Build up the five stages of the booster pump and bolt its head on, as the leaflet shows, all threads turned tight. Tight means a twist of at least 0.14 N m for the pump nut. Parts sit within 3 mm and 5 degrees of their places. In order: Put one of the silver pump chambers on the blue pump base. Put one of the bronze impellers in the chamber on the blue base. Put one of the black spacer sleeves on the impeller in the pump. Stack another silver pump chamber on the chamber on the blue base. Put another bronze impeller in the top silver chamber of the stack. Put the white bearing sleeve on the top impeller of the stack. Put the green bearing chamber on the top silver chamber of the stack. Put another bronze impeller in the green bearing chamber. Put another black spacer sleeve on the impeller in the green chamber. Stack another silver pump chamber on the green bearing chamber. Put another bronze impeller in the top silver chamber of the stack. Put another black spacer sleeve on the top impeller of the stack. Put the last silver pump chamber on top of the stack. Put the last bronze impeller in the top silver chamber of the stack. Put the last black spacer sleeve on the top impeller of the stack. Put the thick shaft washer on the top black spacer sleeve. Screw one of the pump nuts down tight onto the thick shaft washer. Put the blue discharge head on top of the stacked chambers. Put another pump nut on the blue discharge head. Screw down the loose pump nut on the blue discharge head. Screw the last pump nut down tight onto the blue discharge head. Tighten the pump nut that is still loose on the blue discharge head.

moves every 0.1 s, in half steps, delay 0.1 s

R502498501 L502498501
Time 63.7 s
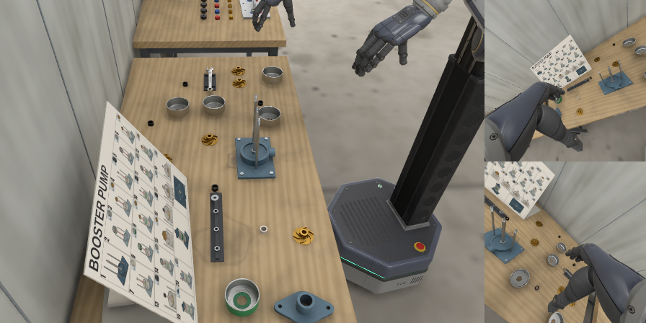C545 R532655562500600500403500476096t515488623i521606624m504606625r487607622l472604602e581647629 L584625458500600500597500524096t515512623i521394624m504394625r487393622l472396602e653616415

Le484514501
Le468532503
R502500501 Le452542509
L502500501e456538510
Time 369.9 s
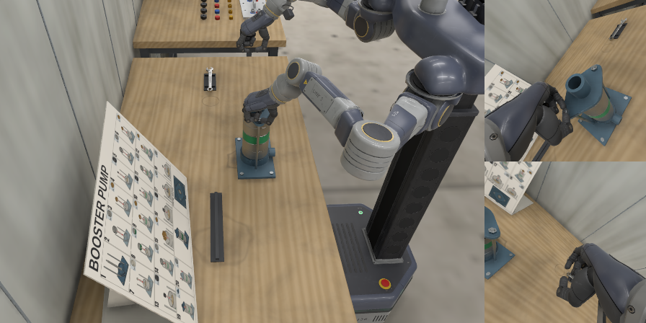C545 R514677557500600500401500485008t517531606i518563608m506543574r490540566l478539559e579652624 L518690482500600501591501458002t518466606i518442607m507456571r490460563l479461557e567635395

L502504501498536499500m500500497r500500497l500500498
L502504501500536500500m500500497r500500497l500500498
L502504501500534500500
L504506502500522500500i505521485m500500497r500499497l500499498e502512496
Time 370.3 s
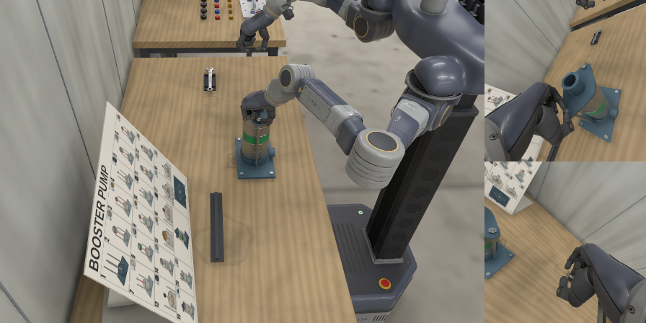C545 R514677557500600500401500485008t517531606i518563608m506543574r490540566l478539559e579652624 L518690482500600501577500436002t520466607i518442608m507456567r490460560l479461554e569639392

L504506502
hold
Lt499476484m500499498r499499499l500499499
R502500496 Lt499481488i504517489m500499499
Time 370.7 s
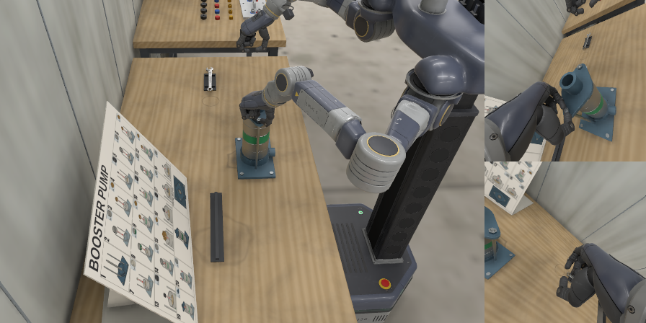C545 R514677557500600500401500485008t517531606i518563608m506543574r490540566l478539559e579652624 L517690482500600501571501430002t521466607i518442608m507456564r490459557l479460552e569640392

R504504473 L504504502t499493497i501506497r500499500
R504510444e455486479 L504502502t500501500i500499500m500501501r501501500l500501501
R506514421e436476466 L504500502t500502500i500498500
R508516407 L504494500t500501500i500499500
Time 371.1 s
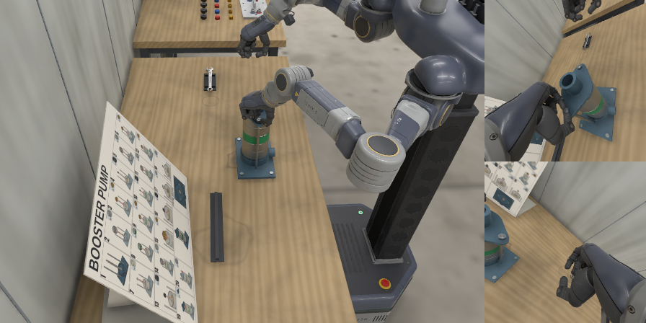C545 R514678548500600500401500485008t517531606i518563608m506543574r490540566l478539559e574651622 L517690482500600501571500430003t521466607i518441608m507456564r491459557l478460552e569640392

R509516400 L506470496t500502500i500499500
R509516400 L508446488500498500500t500506502i499494500m500500502r500500501l501500501
R508516402e423488427 L520444461500486500500t497513500i498485500m500500506r499500504
R509516409e434486423 L538452432500474500500t496515502i498482501r499501504l501501505e560496461
